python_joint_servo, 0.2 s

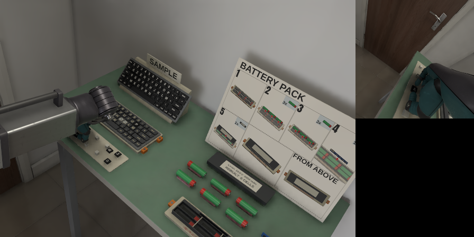R joints 3 82 148 36 -84 -95, 659 76 -5, -1 -1 -100, 5 100 -1, 5, tips 18 31 104, 18 65 105, 6 36 86, -9 31 78, -19 32 70. Torso joints 649. Base. Camera 216 -596 811, 61 42 -67, 66 -75 12
arm.servo_j([0.055, 1.426, 0.148, 0.637, -1.463, -1.659])
arm.gripper.move(0.005)
arm.move_thumb(0.018, 0.031, 0.104)
arm.move_index(0.018, 0.065, 0.105)
arm.move_middle(0.006, 0.036, 0.086)
arm.move_ring(-0.009, 0.031, 0.078)
arm.move_little(-0.019, 0.032, 0.070)
torso.move(0.649)
base.move(0.000, 0.000, 0.000)

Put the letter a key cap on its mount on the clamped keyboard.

arm.gripper.move(0.004)
arm.move_thumb(0.018, 0.032, 0.104)
arm.move_ring(-0.009, 0.031, 0.077)
arm.move_little(-0.018, 0.032, 0.071)
